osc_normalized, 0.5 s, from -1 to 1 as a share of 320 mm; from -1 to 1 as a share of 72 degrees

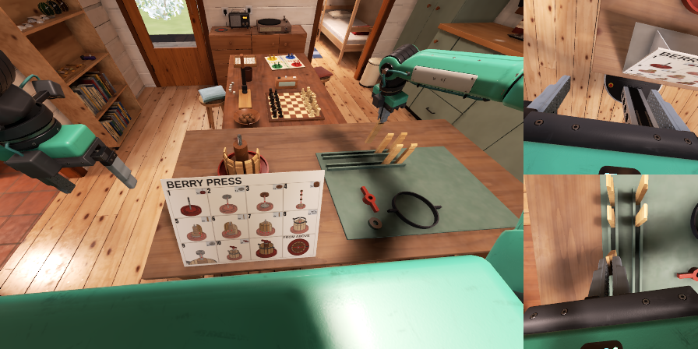R 678 -517 220, 5 -33 -94, -99 -14 0, 7. L 349 297 337, 0 0 -100, 1 -100 0, 110. Base. Camera 130 -7 617, 61 -5 -79, -8 -100 0

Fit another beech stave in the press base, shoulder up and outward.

[-0.050, 0.414, 0.092, -0.004, 0.002, 0.439, 1.00, 0.000, 0.001, 0.000, 0.000, 0.000, 0.000, -1.00, 0.000, 0.000, 0.000]
